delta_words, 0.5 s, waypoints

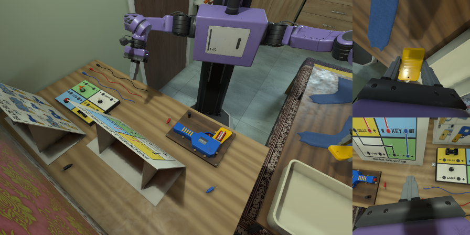R -191 501 643, -21 79 -58, -94 0 35, 0. L 645 582 314, 0 100 0, 4 0 -100, 53. Base. Camera 707, 1 78 63, 100 -1 0

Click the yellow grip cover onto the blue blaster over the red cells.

R right 84 down 32 near 78 tipaway 1 open 1 L left 73 down 4 away 4 cw 35 close 12 B500500500
